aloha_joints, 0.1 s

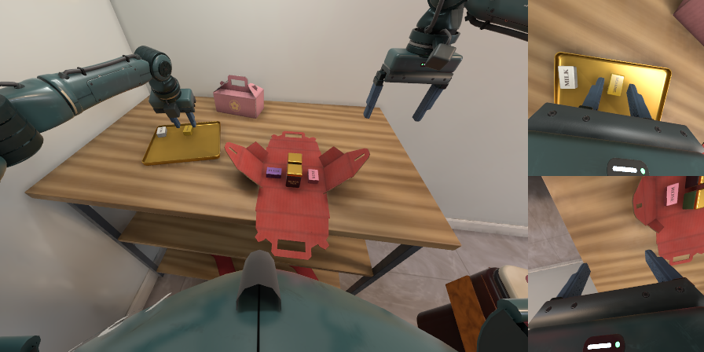R joints 117 48 -103 82 -74 99 -138, 509 -303 962, 0 -1 -100, 15 99 -1, 98. L joints 93 29 -95 55 84 -72 -149, 680 248 841, 34 1 -94, 5 -100 0, 42. Torso joints 248. Base. Head -1 46. Camera 110 -2 1177, 69 -1 -72, -2 -100 0
[1.631, 0.502, -1.650, 0.966, 1.468, -1.255, -2.603, 0.38, 2.034, 0.840, -1.805, 1.432, -1.293, 1.728, -2.410, 0.89, 0.248, 0.000, 0.000, 0.000, -0.019, 0.805]

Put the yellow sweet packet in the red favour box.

[1.625, 0.496, -1.702, 0.965, 1.488, -1.207, -2.584, 0.38, 2.035, 0.840, -1.804, 1.431, -1.292, 1.730, -2.411, 0.89, 0.248, 0.000, 0.000, 0.000, -0.019, 0.804]
